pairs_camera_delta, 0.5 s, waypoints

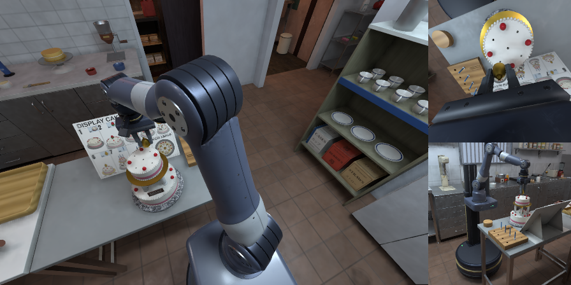R -259 -3 622, 0 64 77, -93 29 -24, 28. Base. Camera 779, 0 -65 -76

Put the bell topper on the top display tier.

position x=-18 y=+31 z=-20 rotation rx=-0.2 ry=-0.2 rz=+0.3 grip=-28 | base forward=+0 left=+0 turn_left=+0.0
